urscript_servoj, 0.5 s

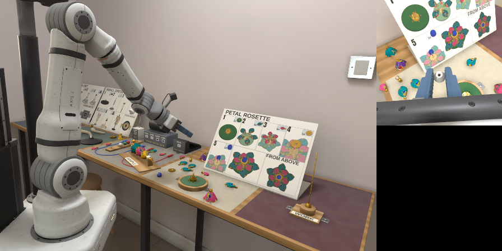R joints -57 3 133 -100 31 -55, 419 353 193, 78 28 -56, 33 -94 -1, 19. Torso joints 352. Base. Camera 385 -696 475, 3 97 -23, 100 -2 5
servoj([-1.0023, 0.0579, 2.3192, -1.7430, 0.5360, -0.9518])
rq_move(211)
set_torso([0.352])
set_base([0.000, 0.000, 0.0000])

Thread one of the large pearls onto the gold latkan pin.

servoj([-0.7444, 0.0945, 2.1988, -1.6488, 0.4947, -1.1118])
rq_move(221)
